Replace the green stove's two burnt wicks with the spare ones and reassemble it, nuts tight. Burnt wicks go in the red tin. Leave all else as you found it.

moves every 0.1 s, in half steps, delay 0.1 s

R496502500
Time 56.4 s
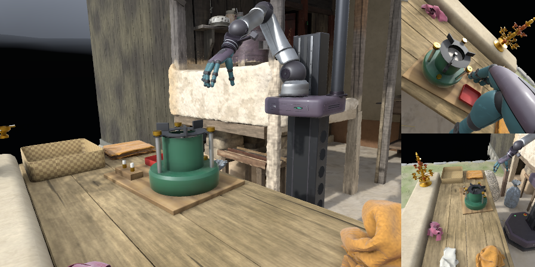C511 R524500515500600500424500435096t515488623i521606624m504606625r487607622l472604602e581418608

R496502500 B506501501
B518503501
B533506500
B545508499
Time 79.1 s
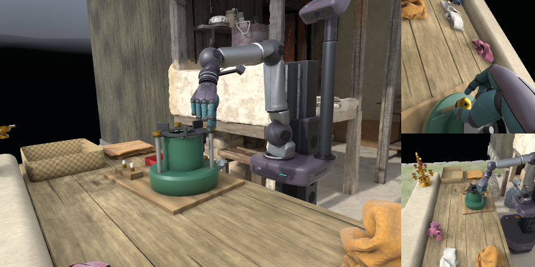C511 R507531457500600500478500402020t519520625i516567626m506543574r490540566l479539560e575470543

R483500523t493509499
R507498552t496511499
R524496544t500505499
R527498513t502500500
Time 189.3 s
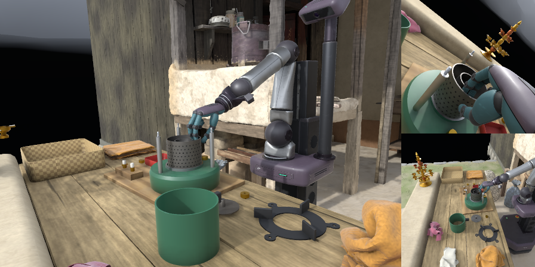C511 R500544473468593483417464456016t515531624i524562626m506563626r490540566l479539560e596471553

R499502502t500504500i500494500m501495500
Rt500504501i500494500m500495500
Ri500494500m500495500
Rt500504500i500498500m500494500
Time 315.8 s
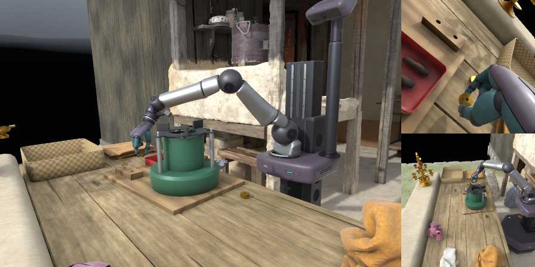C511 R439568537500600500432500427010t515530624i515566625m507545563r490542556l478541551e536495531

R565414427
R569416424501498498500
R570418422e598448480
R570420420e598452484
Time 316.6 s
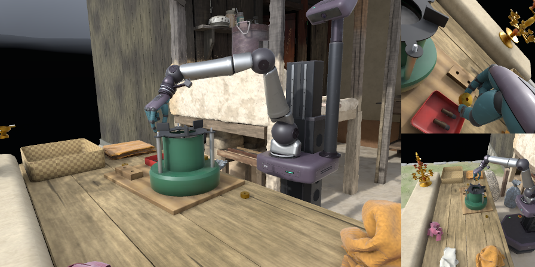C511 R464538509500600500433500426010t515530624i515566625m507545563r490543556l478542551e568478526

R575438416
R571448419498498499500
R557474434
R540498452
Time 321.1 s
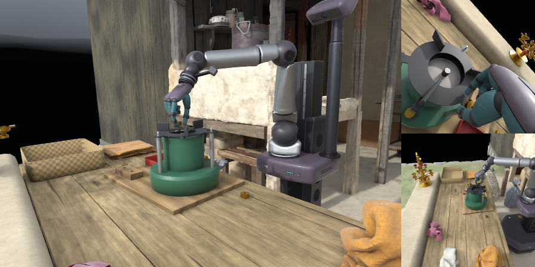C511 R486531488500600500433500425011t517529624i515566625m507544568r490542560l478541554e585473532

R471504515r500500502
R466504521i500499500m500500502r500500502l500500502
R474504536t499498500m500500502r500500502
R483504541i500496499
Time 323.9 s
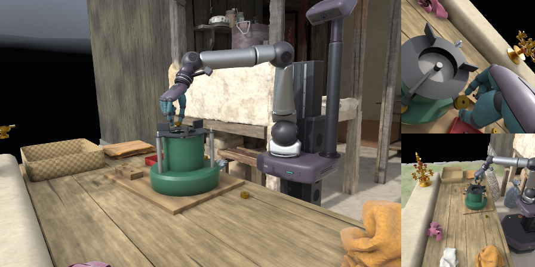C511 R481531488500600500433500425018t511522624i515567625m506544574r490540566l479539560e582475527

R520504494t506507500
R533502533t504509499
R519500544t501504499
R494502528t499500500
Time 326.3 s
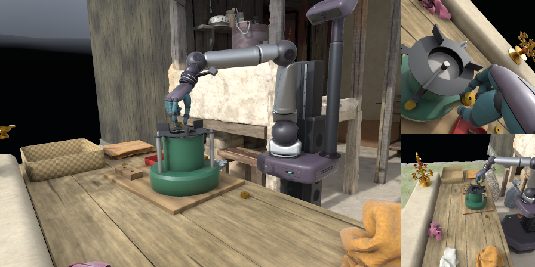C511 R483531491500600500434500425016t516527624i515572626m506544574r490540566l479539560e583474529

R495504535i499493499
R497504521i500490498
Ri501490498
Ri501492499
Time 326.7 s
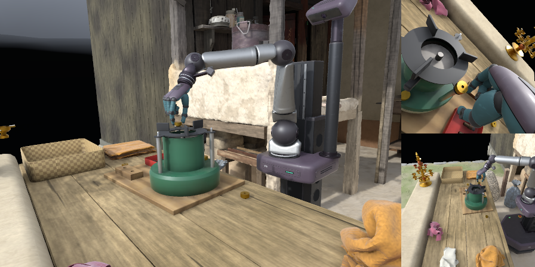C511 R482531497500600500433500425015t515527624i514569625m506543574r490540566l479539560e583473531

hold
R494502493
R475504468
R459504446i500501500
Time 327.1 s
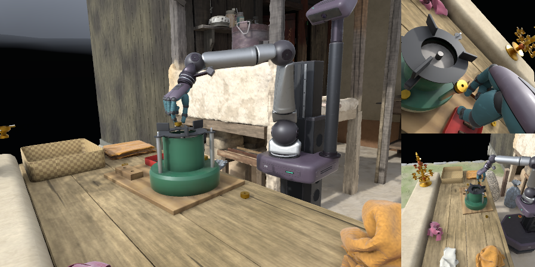C511 R482531496500600500433500425011t515527624i515562625m506543574r490540566l479539560e582474530

R471504449i500504500e485514462
R498504471i500505501
R520502485
R525502479t503503500i499503501
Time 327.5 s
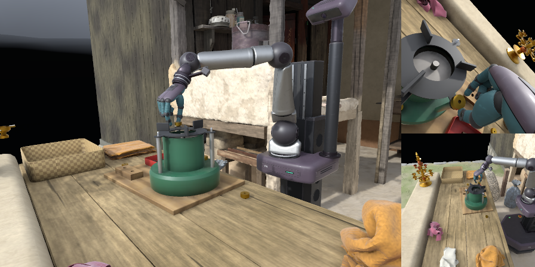C511 R479531489500600500434500425015t512524624i516565625m506544574r490540566l479539560e580475525

R516502466
R509502462t505505500
R520504494t505508500
R533504533t503510499
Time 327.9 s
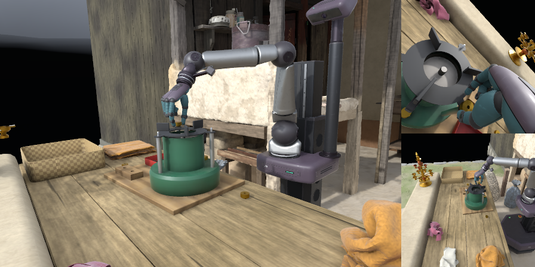C511 R482531485501600500434500425020t514520625i515567626m506544574r490540566l479539560e582475525

R519502544t501505499
R493502530t499499500
R471504515t498497500
R466504521
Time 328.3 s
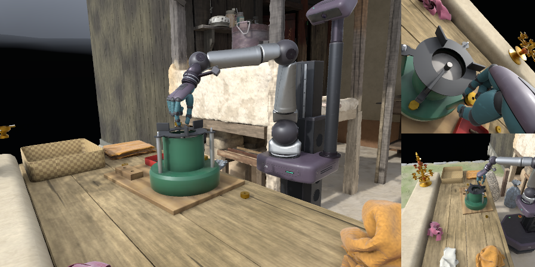C511 R486531489500600499434500425013t516528624i515568626m506544574r490540566l479539560e584473530

R474502536
R481502540i500496499
R472502507i500493498
R460504468i501491498e475516459
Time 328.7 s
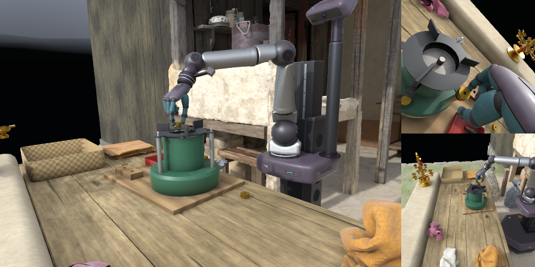C511 R481531494500600500434500425017t515526624i514573626m506544574r490540566l479539560e582474529

R472506456i501493498e486514465
R498504471i500499500e511502492
R520502485i499502501e531490514
R527502480i500502501e534488518
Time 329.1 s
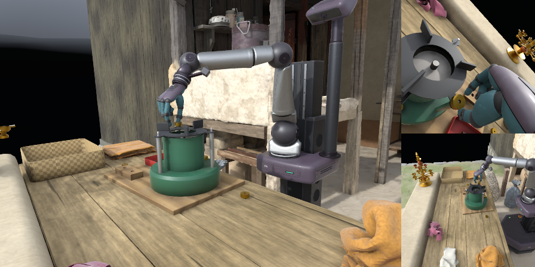C511 R479532489500600500433500425015t512524624i515566625m506544574r490540566l479539560e580475525

R518504466t505503500e524494505
R509502462
R520502494t506507499
R533502533t503509499
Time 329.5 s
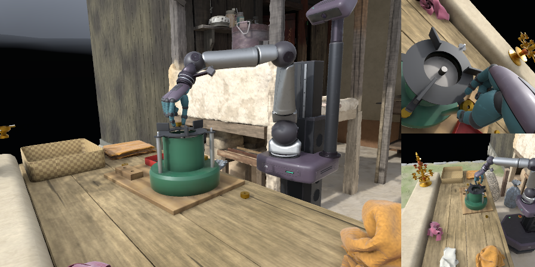C511 R482532484500600500434500425019t516522625i516567625m506544574r490540566l479539560e583475525

R519502544t501505499
R493504530t498500500
R471504515t498498500
R466504521i499499500
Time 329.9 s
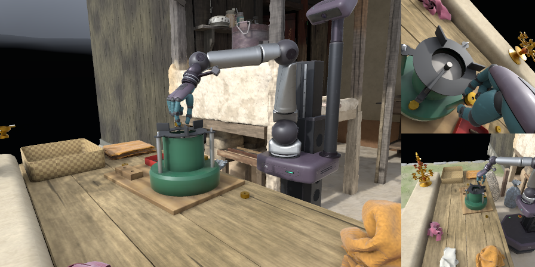C511 R486532489500600499434500425012t516528624i516568625m506544574r490540566l479539560e585473529

R474504536
R481504540
R472502507i499493499
R460504468i500491498
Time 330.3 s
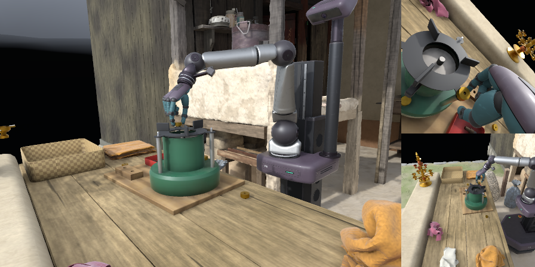C511 R482532494500600500434500425017t515527624i514573626m506544574r490540566l479539560e582474529

R472504456i500493498
R500504471i500499500
R520502485i500502501e531492510
R527502480
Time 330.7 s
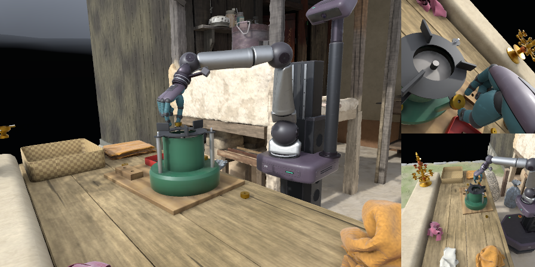C511 R479532489500600500433500425015t512524624i515566625m506544574r490540566l479539560e580475525

R516504466t504503500
R509502462t505504500
R520502494t505507500
R533502533t503509499
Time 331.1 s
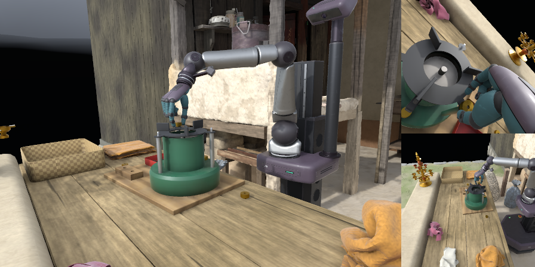C511 R482532484500600500434500425019t515521625i515567626m506544574r490540566l479539560e583475525

R519502544
R494504528t499500500
R471504515t498498500
R466504521
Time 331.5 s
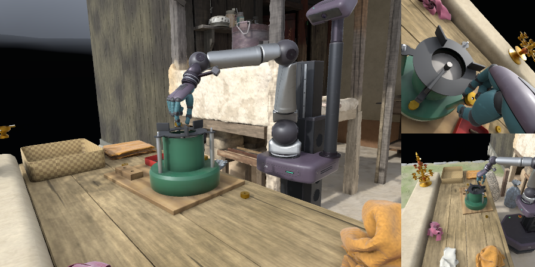C511 R485532489500600499434500425013t517528624i516568626m506544574r490540566l479539560e584473529

R474504536
R483504541i499496499
R472502507i500493498
R460504468i501491498e475518459
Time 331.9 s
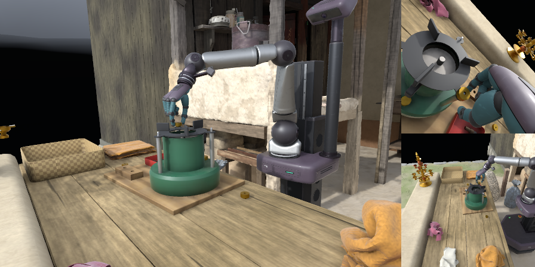C511 R482532494500600500434500425017t515527624i514573626m506544574r490540566l479539560e582474529

R472504456i501493499e486514465
R500504471i500499500e511500492
R520500485i499502501e531490514
R525502479i500502501
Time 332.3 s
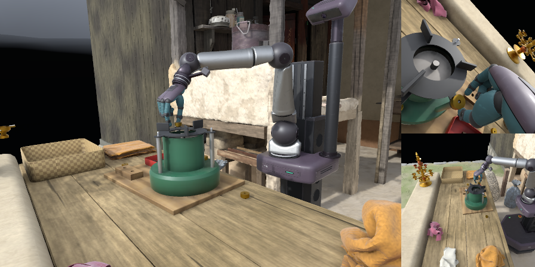C511 R479532489500600500434500425015t512524624i515565625m506544574r490540566l479539560e580475525

R518504466t505503500
R509504462
R520504494t506507499
R534502531t503509499
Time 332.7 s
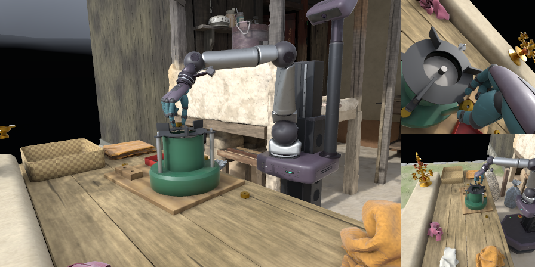C511 R482532484500600500434500425019t516521625i515567626m506544574r490540566l479539560e583475525

R519502544t501505499
R494502528t498500500
R471504515t498498500
R466504521i499499499
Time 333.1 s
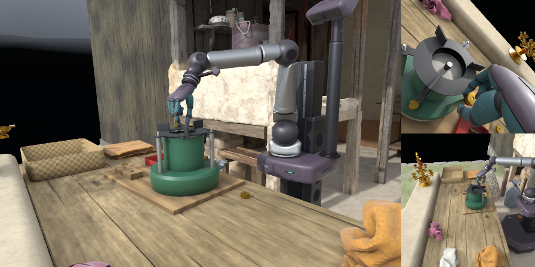C511 R486532489500600499434500425012t516528624i516568626m506544574r490540566l479539560e585473529

R474504536
R481504540
R472502507i499493499
R460502468i500491499e475516459
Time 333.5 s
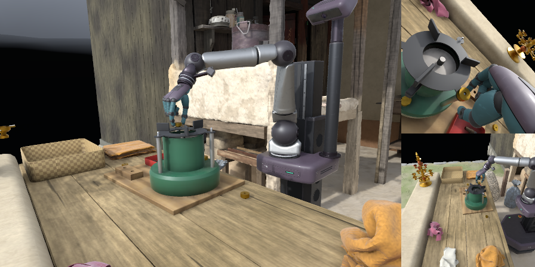C511 R481532495500600500434500425016t515527624i514572626m506544574r490540566l479539560e582474528

R472504456i500493499e486514465
R499504473i500499500e512500493
R520500494t500501500i500502500
R524500500
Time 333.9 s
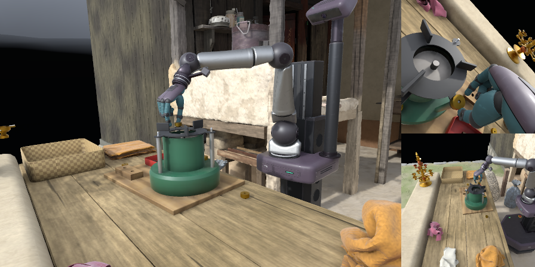C511 R479532489500600500433500425015t513524624i515565625m506543574r490540566l479539560e580475524

R517502501t503503500
Rt503503500
Rt501501500
hold
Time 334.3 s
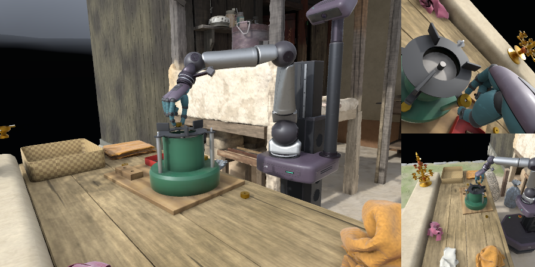C511 R482532489500600500434500425013t516527624i515567625m506544574r490540566l479539560e582474526

hold
Rt499505500i500496500
R496504498
Ri500499500
Rt501505499i501495499
Rt502512496i502489497m500500497r500500497l500500498
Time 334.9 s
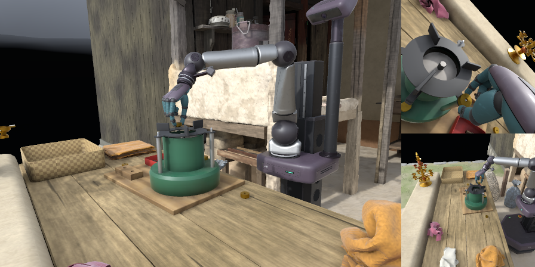C511 R482532489500600500433500425010t515529625i516565625m506544573r490540565l479539559e582474526

Rt502517494i502484495
Rm500500497r500500497l501500497
Rt501518495i502484495m500500497r500500497l501501497
Rt502518495m500500497r500500497
Rm500500497r500500497l500500498
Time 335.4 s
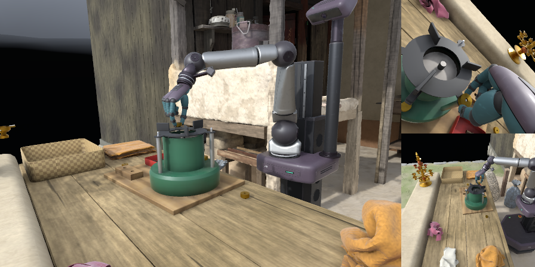C511 R482532489500600500434500425009t515530624i515564625m506544569r490540561l479540555e582475526

Rm500500497r500500497l500500498
R496502500500504500500
R496502500500528500500m500500497r500501497l500501498
R496504500500556500500
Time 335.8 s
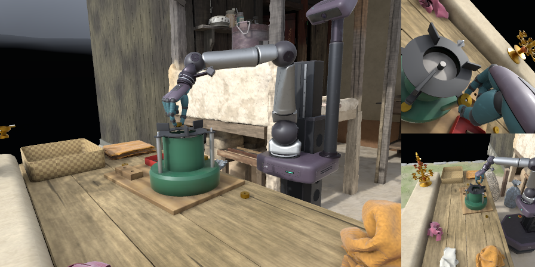C511 R482532489500600500430500429009t515530624i515564625m507544566r491541558l479540553e583474526

R496504500500574500500m500500497l500501498e557502478
R496504500500580500500m500501498r499501499
R495504502500582500500
R495502502500584500500t506518495m500501499r499501499l500501499
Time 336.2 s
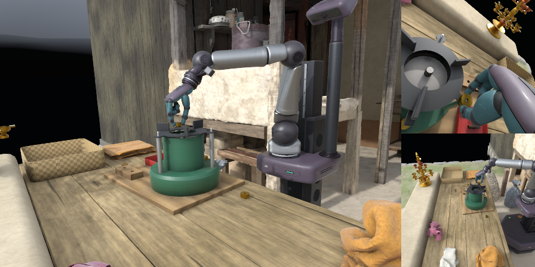C511 R482532489501600499406500467009t511530624i515564625m507545563r490542556l478541551e591476519

R495502502500584500500e542558392
R496502503502580501500t509518495r500501499
R496502503502556501500
hold
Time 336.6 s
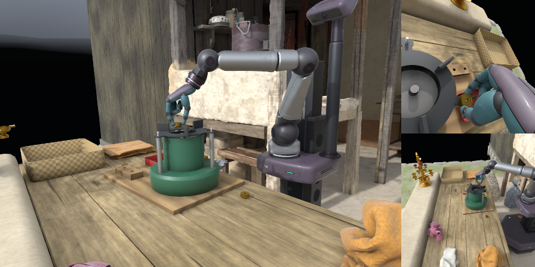C511 R482532489500600499401500512010t511530624i516564625m507545563r490543556l478542551e595486502

R496502503501512498500
hold
hold
R497504501500500500500
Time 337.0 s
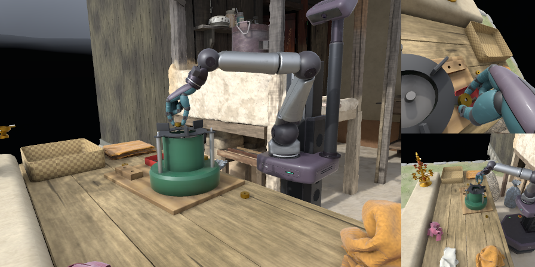C511 R482532489500600500401500517010t515530624i515564625m507545563r490543555l478542551e595487500

hold
hold
R497502501500526500500
R497502501501550498500
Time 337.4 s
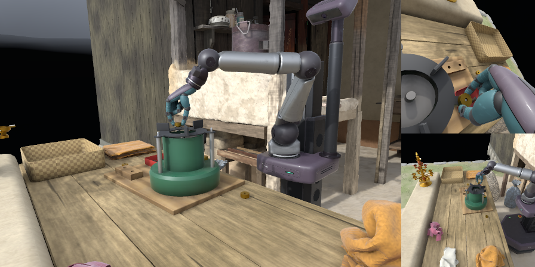C511 R482532489500600499402500520010t515530624i515564625m507545563r490543555l478542551e595488500

R496502498501568498500
R496502500500570500500
R497504501500550500500
R497504501500526500500t508518494i502485495
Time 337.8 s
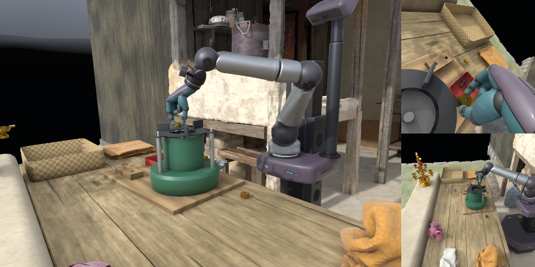C511 R482532489500600499416500555010t513530624i516565625m507545563r490543555l478542551e591497489

hold
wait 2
R497502501t505509498i500492498
R497500501t500500501i500499500
Rt500498500i500502500
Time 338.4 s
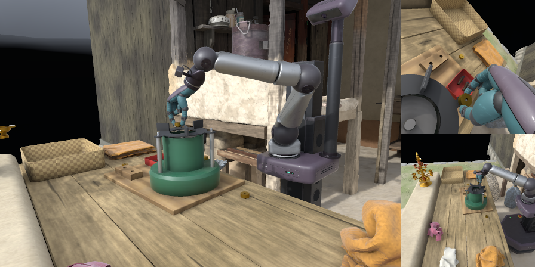C511 R482532489500600499418500558011t512529624i516565625m507545563r490543555l478542551e590498488

R497498501t500496500i500504500
R496482500t502493499i500506500m500499503r500499502l500499501
R492466503i499506500m500499506r500498506l501498505
R474460514500492500500t502496500i499502500r500499504l500499504
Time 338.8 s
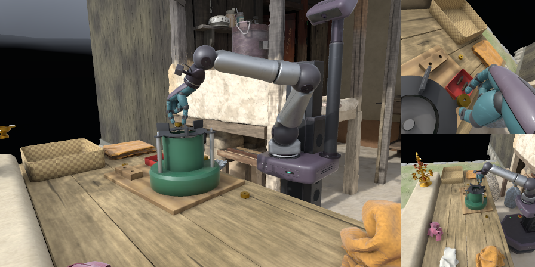C511 R482529489500600500419500558020t513523624i516572625m507544565r490541558l478541552e589497489

R454468527500484500500t501499500m500500506r500499503l501498504
R430496542500474500500m500500506r500499505l501499504e460480523
R412524552500468500500t501501500l501499504e451484525
R402550558500466500500r500500504e445486527
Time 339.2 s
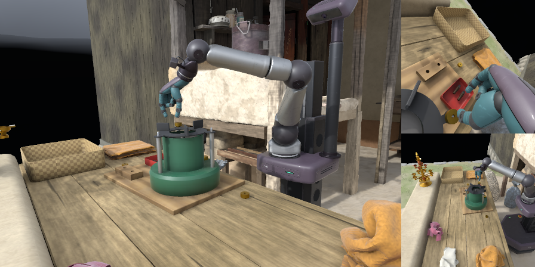C511 R472526496500600500412500547021t514522624i515572625m507544573r490540564l479539558e581494493

R402562558500466500500e442488530
R405570557500466500500m500500501l500500501e439490531
R408574556500466500500e436494532
R409578557499466502500
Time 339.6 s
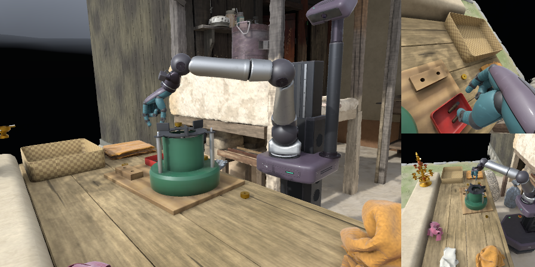C511 R455537506501600500404501528020t515523624i515572625m507544574r490540566l479539559e568493499

R410582555499468502500
R411584553499468502500
R412586551499470502500
R414586552499470502500
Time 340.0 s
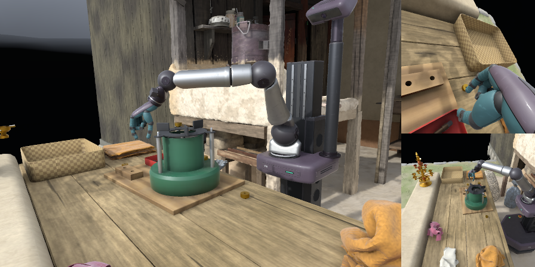C511 R440551516501600500400501508020t515523624i515572625m507544574r490540566l479539560e553494507

R415588551499470502500
R417588550499470502500e416536551
R421588547500470500500e420544549
R436578538500476500500
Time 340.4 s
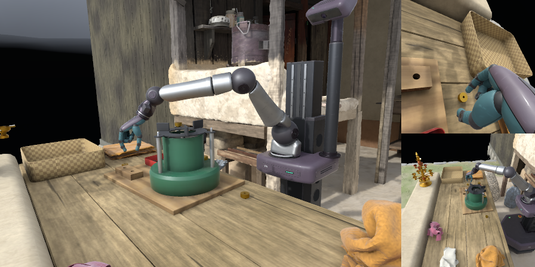C511 R426566525501600500400501490020t515523624i515572625m507544574r490540566l479539560e537501517

R452562526500484500500
R472538513499490502500
R487520505
R495508502
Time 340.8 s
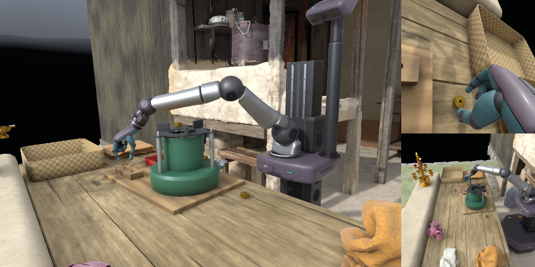C511 R420573529500600500402500482020t515523624i515572625m507544574r490540566l479539560e530506521

hold
hold
R496514498
R496526498
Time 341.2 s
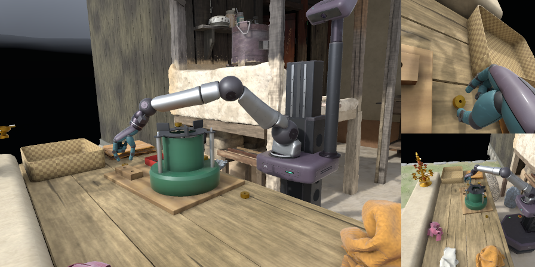C511 R420574529500600500402500482020t515523624i515572625m507544574r490540566l479539560e530506522

R496534498
R498534499
R498524499
hold
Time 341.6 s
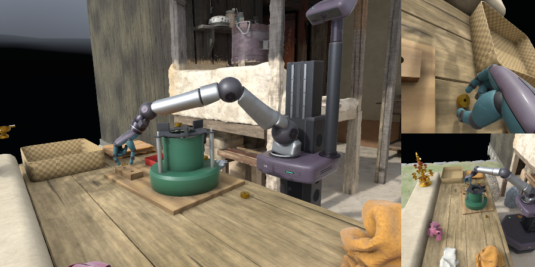C511 R420579528500600500402500482020t515523624i515572625m507544574r490540566l479539560e530507521

hold
hold
R496506500t500504500i500495500
hold
Rt500504500i500495500
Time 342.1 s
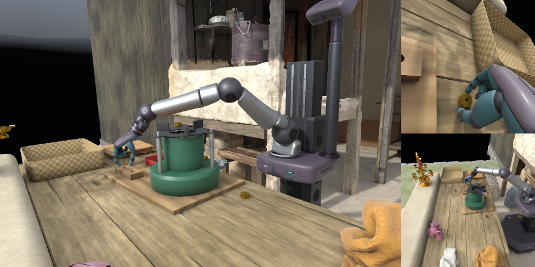C511 R420579528500600500402500482016t515525624i515568625m507544574r490540566l479539560e529507521

Rt500504500i500495500
Ri500495500
Rt500499500i500499500
Rt500504499i500495498m500500499l500500499
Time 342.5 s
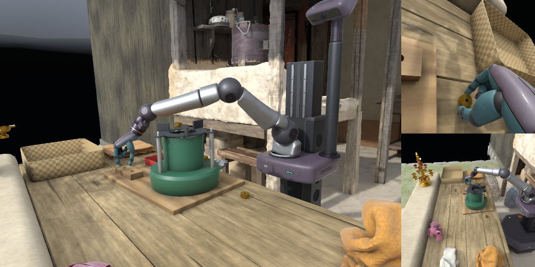C511 R420579528500600500402500482013t515527624i515566626m507544574r490540566l479539560e529507521

Rt500509498i501491497m500500497r500500497l501500498
Rt501512497i502489497l501500497
Rm500500497r500500497
Rt501512497m500500497r500500497l501500497
